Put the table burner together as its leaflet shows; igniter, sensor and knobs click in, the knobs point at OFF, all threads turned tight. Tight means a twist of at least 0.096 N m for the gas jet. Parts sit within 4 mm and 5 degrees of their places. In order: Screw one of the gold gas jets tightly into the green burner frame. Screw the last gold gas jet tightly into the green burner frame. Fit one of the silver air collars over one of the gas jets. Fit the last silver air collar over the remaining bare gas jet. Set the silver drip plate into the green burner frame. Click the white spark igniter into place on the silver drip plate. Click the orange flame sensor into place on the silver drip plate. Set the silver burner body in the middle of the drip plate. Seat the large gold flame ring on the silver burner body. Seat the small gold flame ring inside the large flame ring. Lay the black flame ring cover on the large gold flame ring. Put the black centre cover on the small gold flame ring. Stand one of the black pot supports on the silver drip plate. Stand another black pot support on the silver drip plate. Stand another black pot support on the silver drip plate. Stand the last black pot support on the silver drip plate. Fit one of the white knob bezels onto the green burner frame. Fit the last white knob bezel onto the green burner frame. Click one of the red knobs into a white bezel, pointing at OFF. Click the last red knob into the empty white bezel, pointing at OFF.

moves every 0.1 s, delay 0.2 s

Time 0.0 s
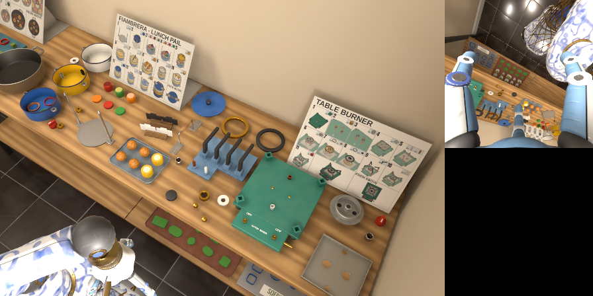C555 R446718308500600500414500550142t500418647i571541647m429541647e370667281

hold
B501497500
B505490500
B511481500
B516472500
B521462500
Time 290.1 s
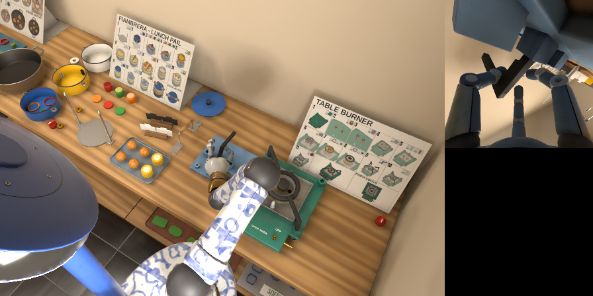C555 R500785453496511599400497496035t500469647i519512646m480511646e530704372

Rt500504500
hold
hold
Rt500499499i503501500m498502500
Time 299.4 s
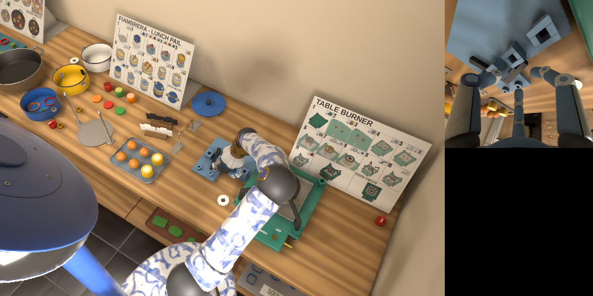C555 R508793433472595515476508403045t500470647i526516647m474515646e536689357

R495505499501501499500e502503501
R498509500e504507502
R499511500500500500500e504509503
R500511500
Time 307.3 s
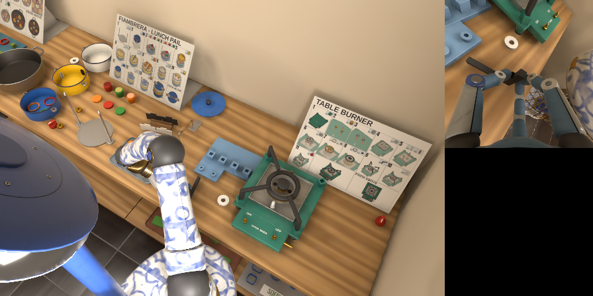C555 R473788403578558476473496404010t500476646i504505644m494505644e465692381

R499506500
R496505501501499501500
R493504503503499504500
R492503503504500507500
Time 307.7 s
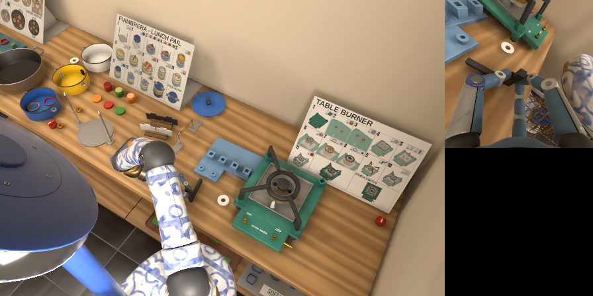C555 R472790403586543472472494404010t500476646i504505644m494505643e459702384

R492503503504500509500
R493505503505500511500
R493506504506499513500
R495507503507499517500
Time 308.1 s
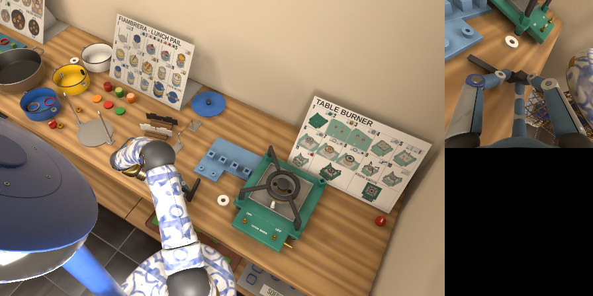C555 R469792404582552475473496404010t500477646i505505644m494505643e460700383

R496508503508500520500
R498508502509500521500
R500508502509500522500i479485483
R501508501510500523500
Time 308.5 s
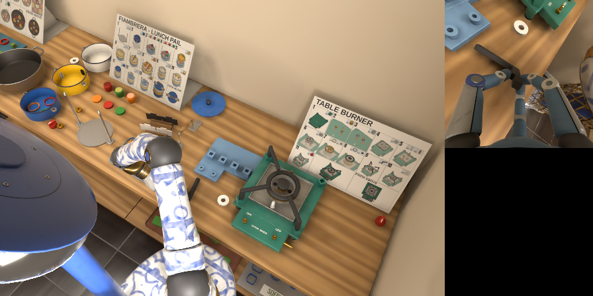C555 R466794406569570481474500403010t500477646i506506644m495506643e466692381

R502509501510500523500
R501508500510500523500
R501507500510499523500i479487484
R502505500509499521500i480490485
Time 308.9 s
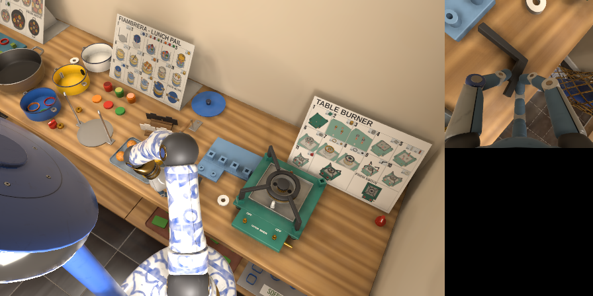C555 R464798407544589492473505404010t500477646i506505644m495505643e478682376

R502503499507500517500t500517491i497500500m515481485
R501502499504500510500t500514493i500501503m507484491
Rt500507497i502503506m509489492
Rt500508497i502503505m510488492
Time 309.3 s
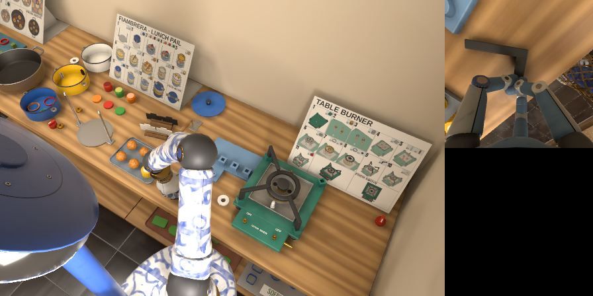C555 R464800407518598504471509405005t500491640i486490628m505503638e489675369

R501500500t500495506i522516517m486502508
Rt500499505i522516517m487504508
hold
R500501500m492501503
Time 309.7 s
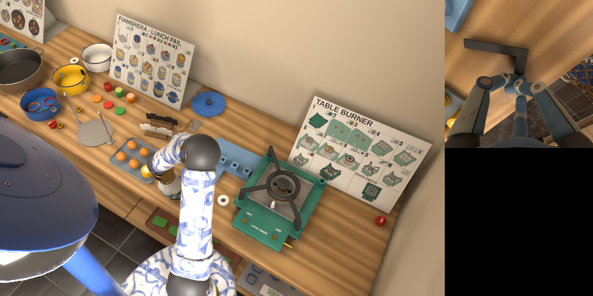C555 R464801407514599506471510405004t500492642i487490631m505503640e490674369

Rm492500503
Rm491500503
Rt500499500m494499503
Rt500499499m493499503
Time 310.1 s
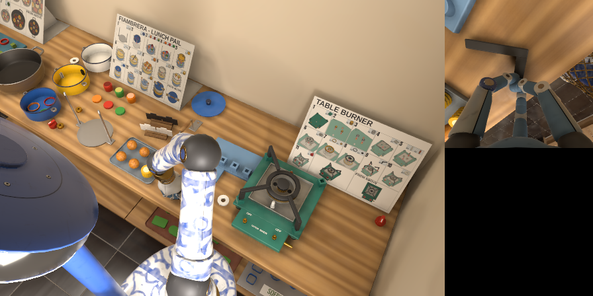C555 R464800407514599506471510405001t500493645i490496635m498507644e490674368

R500501500t500496499i521510511m490500503
R500496500t500497500m488501504
R500493500500501500500t500497500i519510510m486501503
R500491500501505500500i513508507
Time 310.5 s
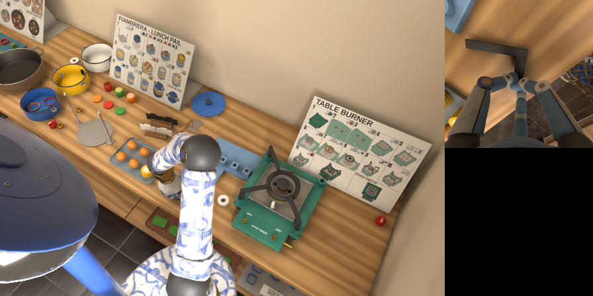C555 R464800407514599506471510405003t500488646i493497636m497508645e491674368

R501492500502513501500i505503502m498499499
R502493501503524503500t500499501m502499499
R504495502504533504500i502501501
R504496503504539504500
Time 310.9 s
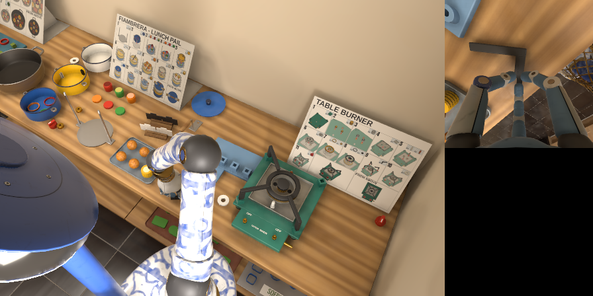C555 R464797407514599506463511408014t500486646i511506646m484509647e490672366

R504496503505541504500t500499500i502501500m500500499
R504496502505542504500m499500500
R504497501504542504500t500499500
R504497502504542503500i501501500
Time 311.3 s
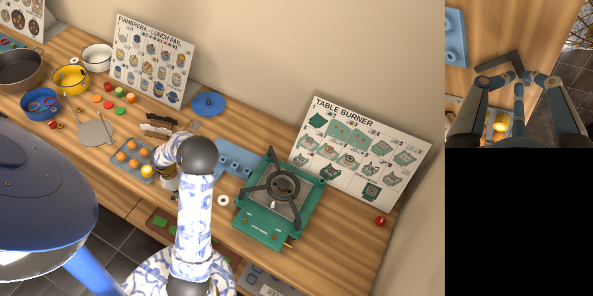C555 R466795408512599505421513440015t500485647i513507647m487508646e489669364

R504498503504542503500t500499500i501501500m499501500
R504498503504542504500
R505498503503542504500t500498500i501501500m499501500
R504497503503542503500
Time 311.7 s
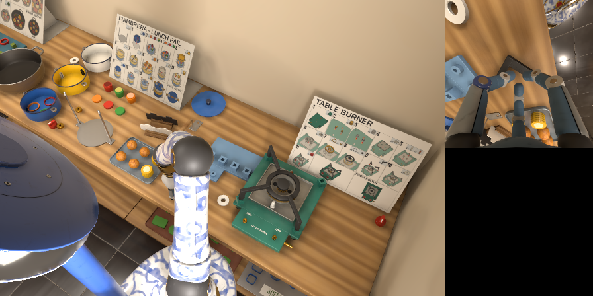C555 R467794409510599504401511498017t500484647i514508646m486508646e486668362

R504497502503542503500i501501500m499501500
R504498502503542503500
R505499502503542503500t500499500i501501500m499501500
R504499502502542503500i501500500
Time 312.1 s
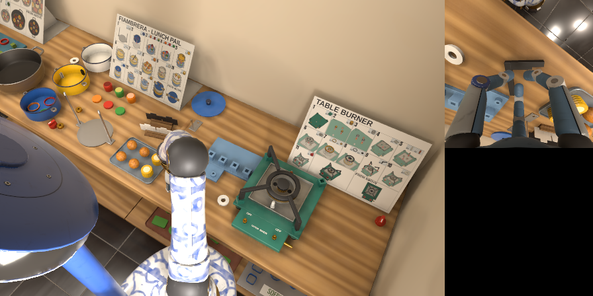C555 R469793410508600503417505556020t500482647i515509646m485509646e483667361

R504498502502543503500t500498500i502500500m498500500
R504498503502543503500t500499500m499500500
R504498503502542502500t500499500i501501500m499501500
R504498503502542502500i501501500m499501500
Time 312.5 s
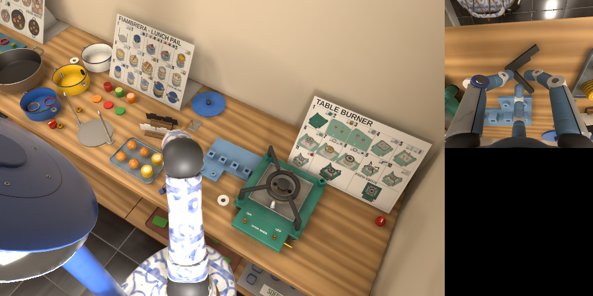C555 R471792411506600502465500594022t500481647i516509646m484510646e481666360

R504498502501542502500t500499500i501501500
R504499502501542503500
R504499502501542503500t500498500i501501500m499501500
R504499502501542502500
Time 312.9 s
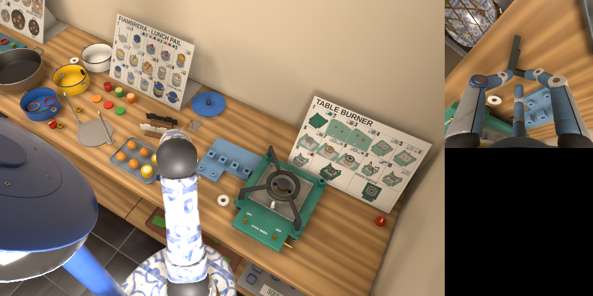C555 R473792412504600501526497597025t500480647i518510646m483510646e478666359

R504499502500543502500i501501500m498501500
R504500503500543502500
R504501503500541502500t500499500i501500500
R504501502500538501500i501500500
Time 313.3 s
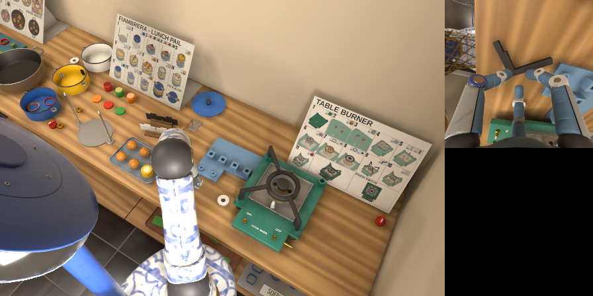C555 R474791413502600501577498563028t500478647i519511646m482511646e475666359

R503504501499531501500
R502510501500519501500
R501513501500508500500
R500509500
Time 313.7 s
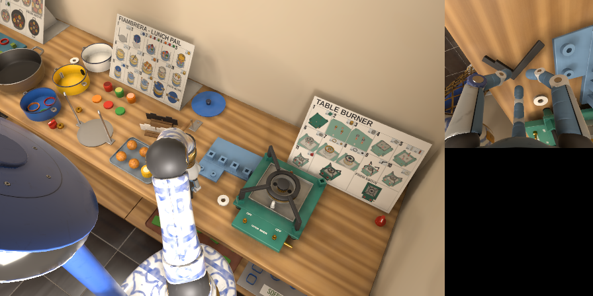C555 R476792414500600500599500514030t500477647i520511646m480512646e472667360

R500504500500500500500
R500501500
R500501500
hold
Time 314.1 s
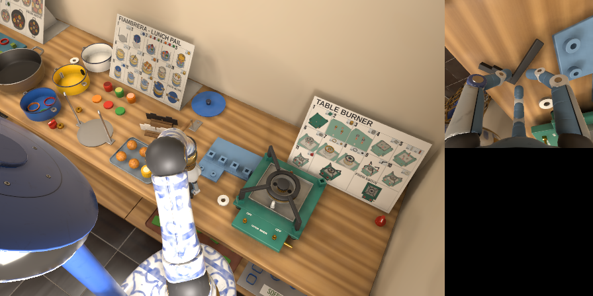C555 R476796414500600500600500507030t500477647i520511646m480512646e472669363

hold
hold
R502504500500501500500
R504508501
R504510501
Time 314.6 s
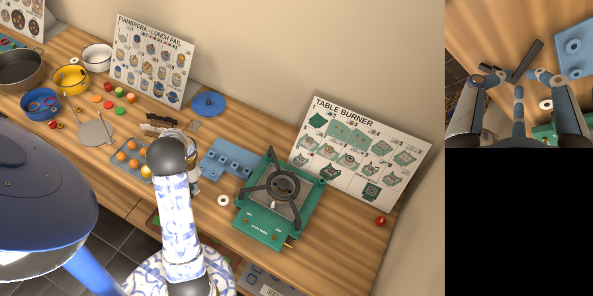C555 R476796414500600500600500507030t500477647i520511646m480512646e472670363

R502511501
R500511500
R500510500
R500506500
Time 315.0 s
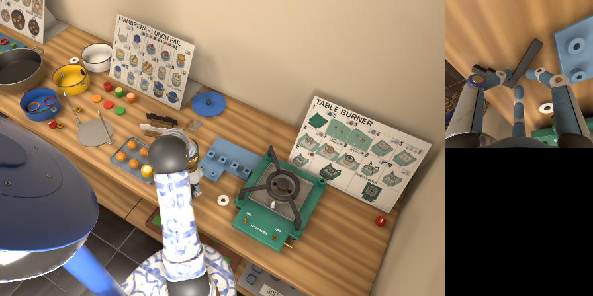C555 R477800415500600500600500506030t500477647i520511646m480512646e472672366

hold
Rt500505500i496498500m504498500
hold
Rt500505500
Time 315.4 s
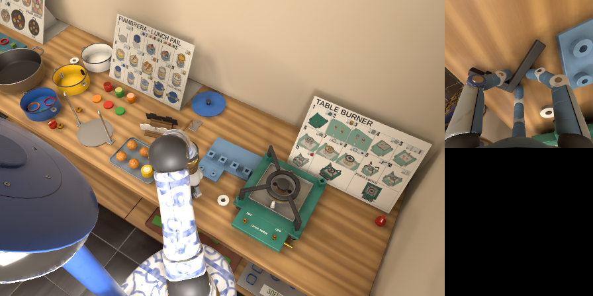C555 R477803415500600500600500506029t500477647i519511646m480512646e472673367

R501502500t500505500i496497500m504497500
Rt500501500i496497500m499500500
Ri496497500m499500500
Rt500500499i495496499
hold
R500502499500501500500i495497500
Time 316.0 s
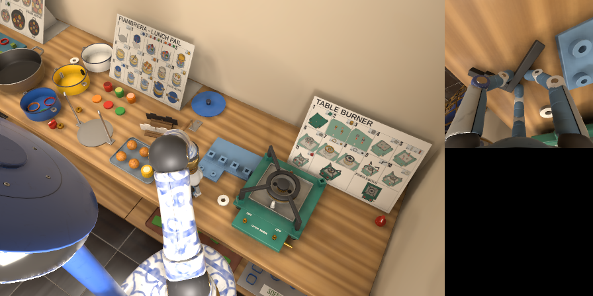C555 R477802415500600500600500506022t500481647i515509647m483510647e472673367

Ri495497500
Ri498499499m501499499
Rt500510496i488493493m512493495
Rt500519491i478487485m522487487
Rt500524487i473483479m526485482
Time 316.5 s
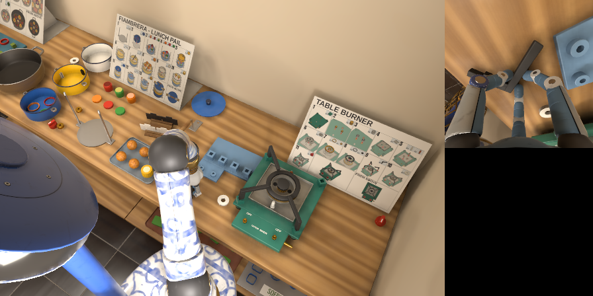C555 R477802415500600501600500506021t500480647i514508648m483510646e472673367

R501499499t500524487i481483484m518486486
R501495499i484483486m515486488
R501489500t500524486i485482486m514485488
R500483500t500524487
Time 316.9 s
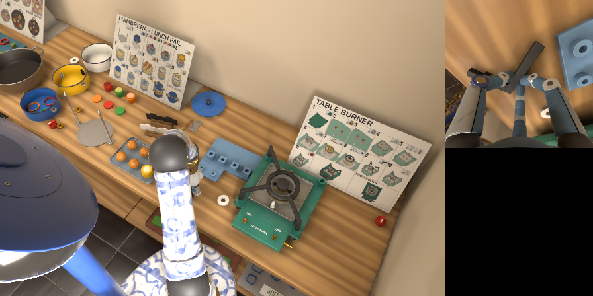C555 R477803415500600500600500506009t500482646i504508643m493508643e472673367

R500481499i486481487m518486486
R500481500
R500486500i487480486
R500492500t500524487i480484483
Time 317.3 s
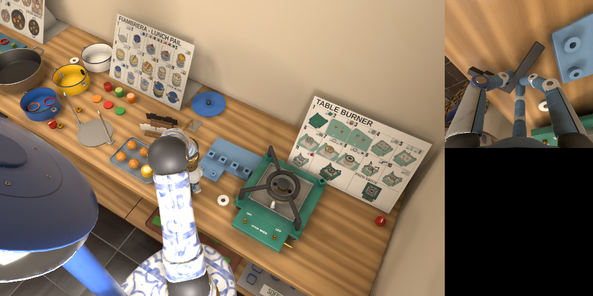C555 R477797415500600500600500506008t500482646i504507643m493507643e472670363

hold
hold
hold
R502489500500499500500
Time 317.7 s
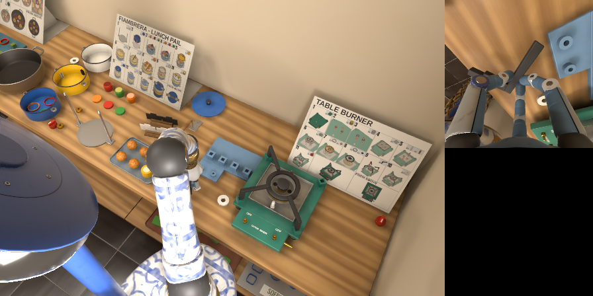C555 R477793415500600500600500506008t500482646i504507644m494507643e472668361

R505477500502498500500
R512467499505495501500
R519462498507492502500
R528461498510488502500
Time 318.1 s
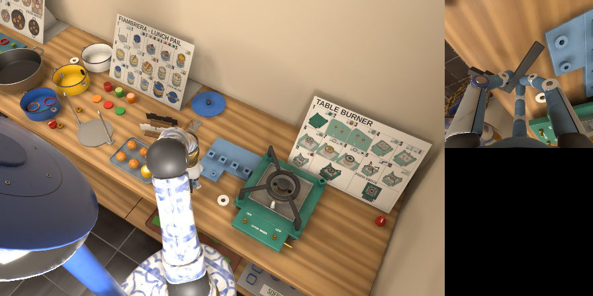C555 R478789415500600501600500507008t500482646i504507644m494507643e473666359

R534463498512486501500
R538467498514484500500
R541470498516483499500
R543472498517482499500
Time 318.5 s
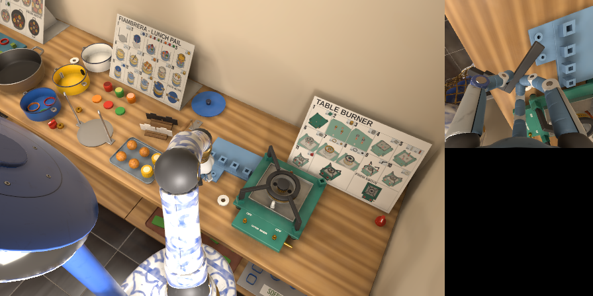C555 R489774414497599515597500523008t500482646i504507644m494507643e481657345

R545474499517482498500
R546477499518481496500
R546480499519481495500
R547481498520482494500
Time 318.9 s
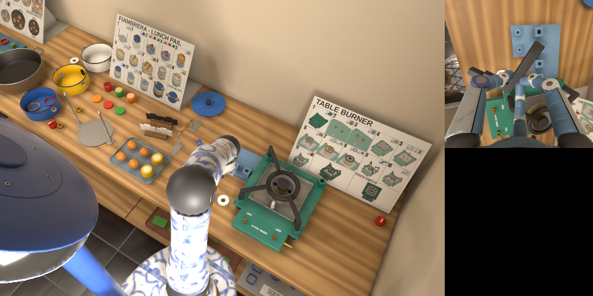C555 R506762414492593536589490545008t500482646i504507644m494507643e489653331

R548483499521482493500
R549485499522483491500
R549486499522484490500
R549487498522485489500
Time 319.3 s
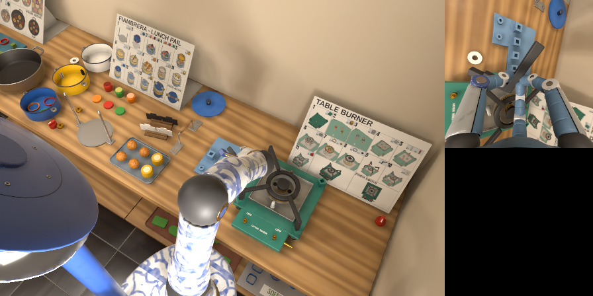C555 R525754414487581558573469560008t500482646i504507643m493507643e495652327

R549490498522486488500
R549492499522487487500
R549494499522489486500
R549497498523490486500
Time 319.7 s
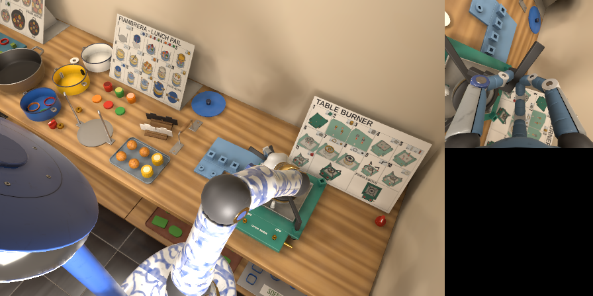C555 R545749414483562576553441560008t500482646i504507643m493507643e507655329

R549500498523491486500
R549504498523492485500
R548507498523494484500
R546513499522496485500
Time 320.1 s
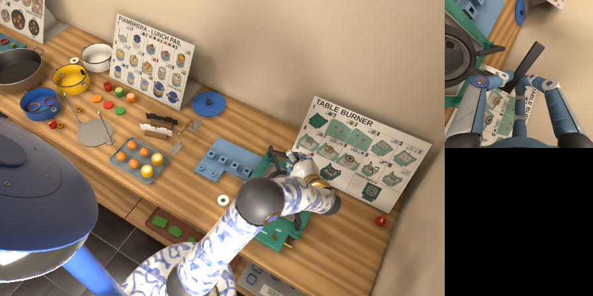C555 R566747413480540590530416544008t500482646i504507643m493507643e525665333

R544520499521497486500
R535528499517498488500
R524532499512499492500
R512530500507500496500
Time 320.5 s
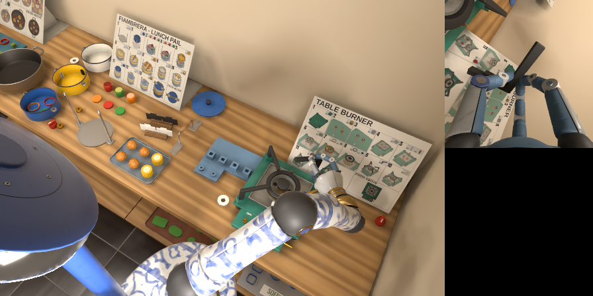C555 R585752413478515596508402517008t500482646i504507643m493507643e545683333

R504524501
R500515500
R500507500
R500502500
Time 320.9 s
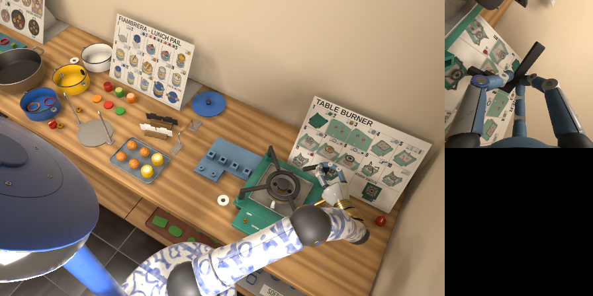C555 R592764413478506597500400506008t500482646i504507643m493507643e555698334

hold
hold
hold
hold
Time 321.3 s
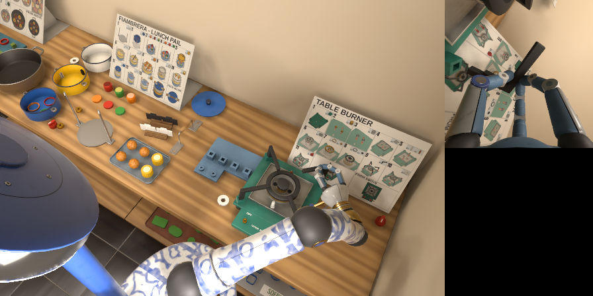C555 R592766413478506597500400506008t500482646i504507643m493507643e556699334

R499502498501502498500
R499505497502503497500
R499506496502502497500
R499506497501502498500
R499505498
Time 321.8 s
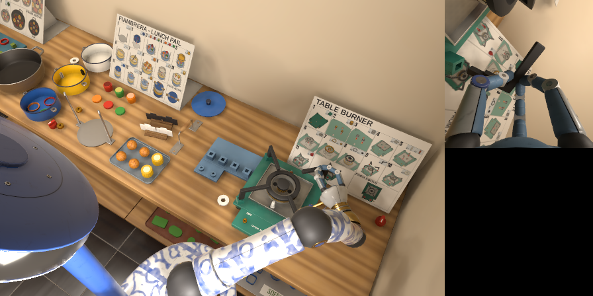C555 R592767412480505598498400505008t500482646i504507643m493507643e556699333

R499504499500500499500
R499503500
hold
R500500500
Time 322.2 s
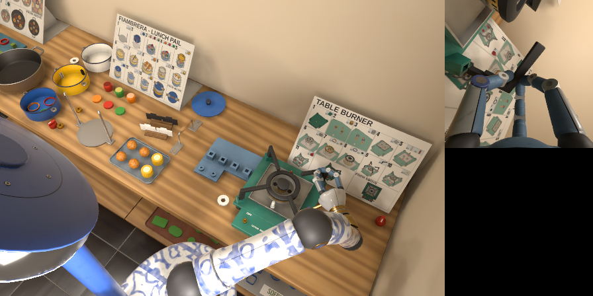C555 R591769411482505598496400504008t500482646i504507643m493507643e557700333

hold
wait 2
R500500500
R500501499
R500502500
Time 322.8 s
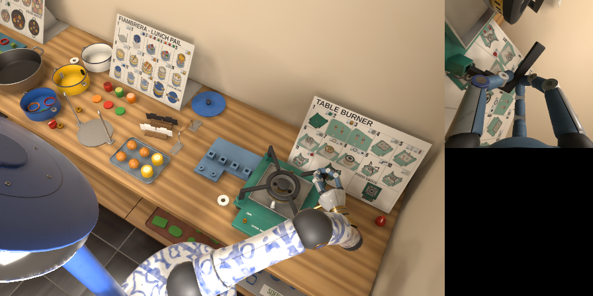C555 R591770411482505598495400504008t500482646i504507643m493507643e557701333

R500502500
R500501500
R499500498
R500500499
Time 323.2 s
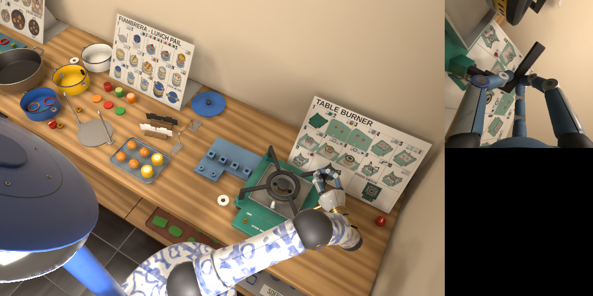C555 R591771411482505598495400504008t500482646i504507643m493507643e557702333

R501501501
R500502501
R500502500
R499501499
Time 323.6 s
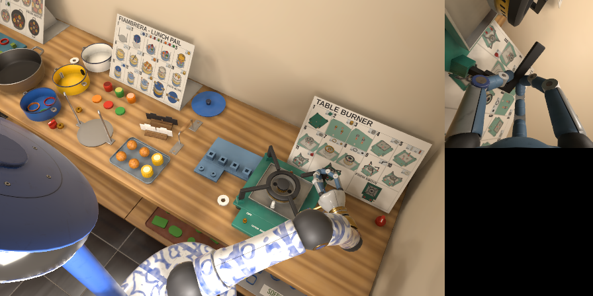C555 R592771411482505598495400504008t500482646i504507643m493507643e557702333

hold
hold
hold
R500503499
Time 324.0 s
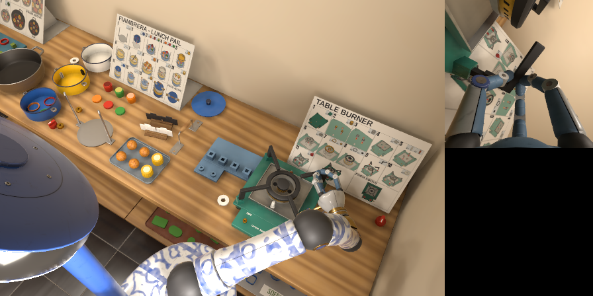C555 R591772411482505598495400504008t500482646i504507643m493507643e557703333

R500506499
R500508500
R500507500
R500506500
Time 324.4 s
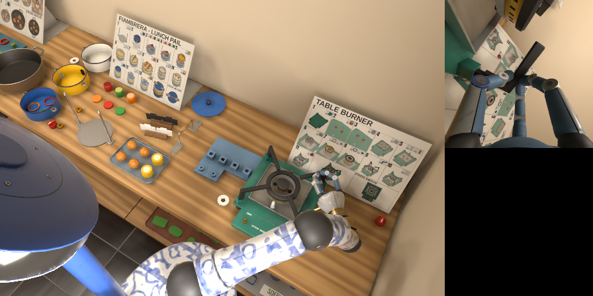C555 R591774411482505598495400504008t500482646i504507643m493507643e558704333

R500505499
R500503500
hold
hold
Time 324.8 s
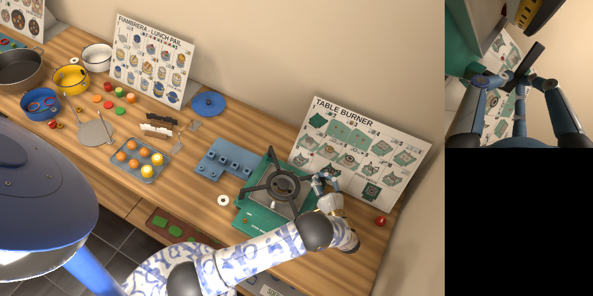C555 R591777411482505598495400504008t500482646i504507643m493507643e559706334

hold
Rt500513494i490492492m509493493
Rt500501500i499500500m501500500
Rt500499500i501500500m499500500
Rt500499500i501501500m499501500
Rt500499499i501501499m498501499
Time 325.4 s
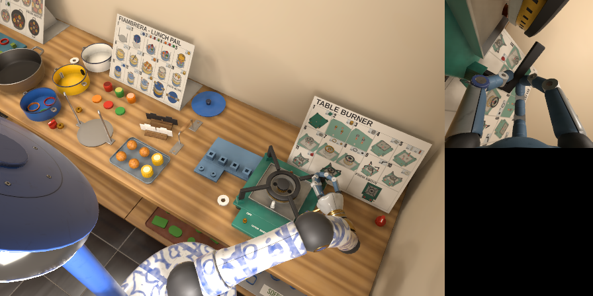C555 R591777411482505598495400504009t500481647i505507644m493507643e559706334

Rt500498499i502501500m498501500
R500500499t500493499i512505501m491504501
Rt500492499i514505502m489504502
Rt500495500i512504502m490504503
